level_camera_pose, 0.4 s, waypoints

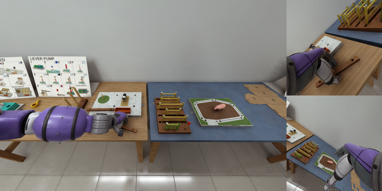R 401 77 118, 0 100 0, 0 0 100, 96, tips 15 -12 123, 21 106 124, 4 106 125, -13 107 122. L -123 534 282, -3 100 0, -31 -1 -95, 38, tips 15 -20 124, 24 -75 125, 6 -72 125, -10 -40 65. Base. Head 0 45. Camera 549, 0 70 71, 100 0 0
R600519279500600500500500600096t500500500i500500500m500500500r500500500 L469633320497600500469499405038t500500500i500500500m500500500r500500500 B500500500 E500500

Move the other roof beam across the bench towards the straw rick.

R600519280 L469628320498600499468499405036i500504500
